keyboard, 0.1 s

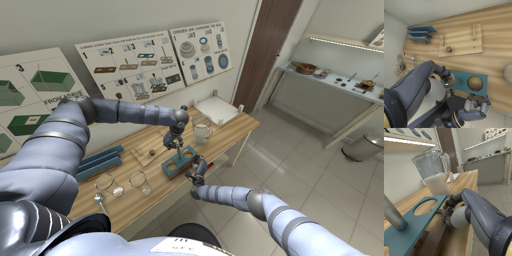R 17 746 409, -42 50 76, 76 -26 60, 14, tips 16 33 124, 23 61 126, 6 61 125, -10 40 66, -21 39 60. L -75 566 389, 34 94 -6, 92 -35 -18, 20, tips 15 -29 124, 24 -64 125, 6 -64 125, -10 -40 66, -21 -39 60. Base. Head 11 48. Camera 778, 0 74 67, 100 0 0

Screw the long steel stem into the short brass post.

R> z9 middle 1 0 0 L> x6 thumb 0 -3 0 index 0 5 0 middle 0 2 0
